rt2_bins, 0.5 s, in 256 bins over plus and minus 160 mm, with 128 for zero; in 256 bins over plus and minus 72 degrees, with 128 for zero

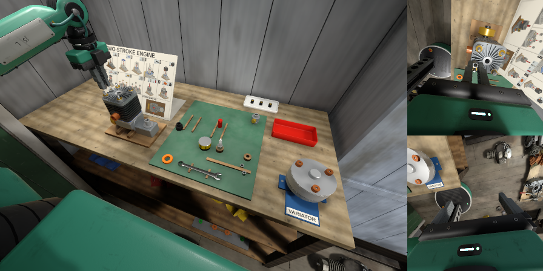R 397 -423 254, 0 0 -100, 0 -100 0, 110. L 486 549 255, 0 -1 -100, 100 3 0, 12. Base. Head 22 46. Camera 128 30 548, 64 26 -73, 37 -93 0

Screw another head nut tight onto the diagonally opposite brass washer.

0 128 128 128 128 128 128 0 129 145 120 127 128 138 255 128 128 128 128 128
